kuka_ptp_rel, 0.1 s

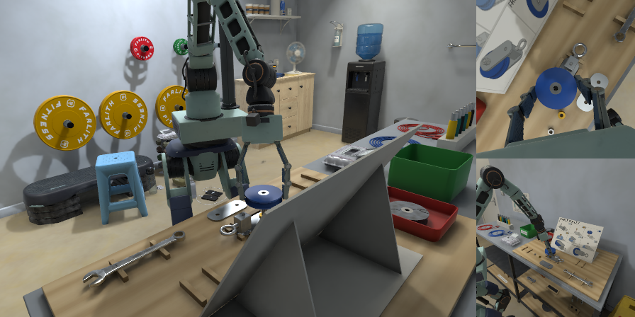R joints 7 30 16 115 -45 24 -114, 556 18 89, 32 -11 -94, -34 -94 0, 89. Torso joints 343. Base. Camera 1168 -242 424, -89 29 -35, 32 95 -4

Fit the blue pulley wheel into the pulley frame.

PTP_REL {A1 -0.82, A2 0.71, A3 -0.93, A4 0.10, A5 -0.93, A6 -0.83, A7 1.12}
GRIP(79.5)
